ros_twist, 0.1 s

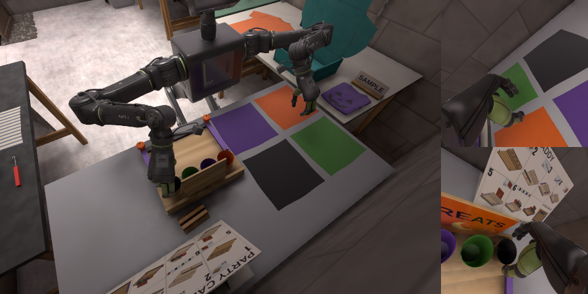R 446 -401 117, -8 -8 -99, 88 -47 -4, 69, tips 15 5 124, 23 88 125, 6 88 125, -10 40 66, -21 39 59. L 433 192 130, 0 0 -100, -100 -1 0, 40, tips 15 -19 125, 24 -74 125, 6 -75 125, -10 -41 66, -22 -39 60. Base. Camera 758 -413 725, -47 31 -83, 53 85 1

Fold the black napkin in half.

right_twist: {linear: {x: -0.005, y: -0.003, z: 0.027}, angular: {x: 0.00, y: 0.00, z: 0.00}}
right_gripper: {position: 0.069}
right_thumb: {thumb_x: 0.000, thumb_y: 0.000, thumb_z: 0.000}
right_index: {index_x: 0.000, index_y: 0.000, index_z: 0.000}
right_middle: {middle_x: 0.000, middle_y: 0.000, middle_z: 0.000}
right_ring: {ring_x: 0.000, ring_y: 0.000, ring_z: 0.000}
right_little: {little_x: 0.000, little_y: 0.000, little_z: 0.000}
left_twist: {linear: {x: 0.000, y: 0.000, z: 0.000}, angular: {x: 0.00, y: 0.00, z: 0.00}}
left_gripper: {position: 0.040}
left_thumb: {thumb_x: 0.000, thumb_y: 0.000, thumb_z: 0.000}
left_index: {index_x: 0.000, index_y: 0.000, index_z: 0.000}
left_middle: {middle_x: 0.000, middle_y: 0.000, middle_z: 0.000}
left_ring: {ring_x: 0.000, ring_y: 0.000, ring_z: 0.000}
left_little: {little_x: 0.000, little_y: 0.000, little_z: 0.000}
cmd_vel: {linear: {x: 0.000, y: 0.000}, angular: {z: 0.00}}
